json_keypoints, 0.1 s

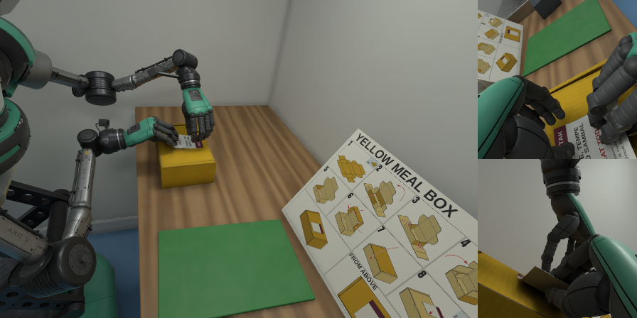R 476 80 899, 85 0 -53, 53 -6 85, 0, tips 16 42 124, 21 53 126, 4 53 125, -13 47 122, -27 49 110. L 533 62 916, 0 -7 -100, -11 99 -7, 30, tips 15 -24 125, 21 -69 125, 4 -70 125, -13 -70 122, -27 -72 110. Base. Camera 337 -627 1350, 39 72 -58, 91 -38 13
{"right": {"points": [374.4, 80.4, 962.4, 471.1, 80.9, 890.7, 481.6, 79.7, 907.7], "thumb": [15.7, 42.0, 124.1], "index": [21.5, 52.6, 125.7], "middle": [4.4, 53.2, 125.1], "ring": [-12.5, 47.5, 121.7], "little": [-27.4, 49.5, 109.6]}, "left": {"points": [533.0, 69.8, 1036.0, 530.2, 86.6, 914.6, 535.6, 36.8, 917.9], "thumb": [15.3, -24.1, 124.6], "index": [20.8, -69.2, 125.3], "middle": [4.2, -69.5, 125.1], "ring": [-12.5, -69.8, 121.6], "little": [-27.3, -72.4, 109.5]}, "base": [0.0, 0.0, 0.000]}

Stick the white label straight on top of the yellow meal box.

{"right": {"points": [374.8, 80.6, 962.3, 471.3, 80.9, 890.3, 481.9, 79.8, 907.3], "thumb": [16.8, 53.9, 119.7], "index": [20.5, 44.3, 122.3], "middle": [4.6, 48.7, 123.1], "ring": [-12.5, 48.0, 121.6], "little": [-27.2, 50.2, 109.5]}, "left": {"points": [529.4, 68.2, 1023.6, 526.7, 84.6, 902.1, 532.1, 34.8, 905.6], "thumb": [15.9, -23.8, 124.2], "index": [20.8, -68.8, 125.3], "little": [-27.2, -72.0, 109.4]}}
